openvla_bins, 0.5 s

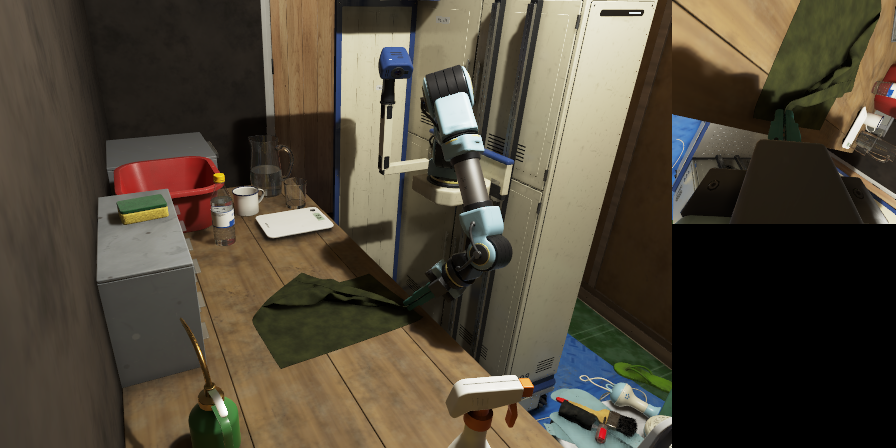R 175 185 1119, -55 53 65, -62 -78 11, 2. Camera 676, 1 -90 -43

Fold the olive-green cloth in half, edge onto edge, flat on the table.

129 126 126 128 128 129 83
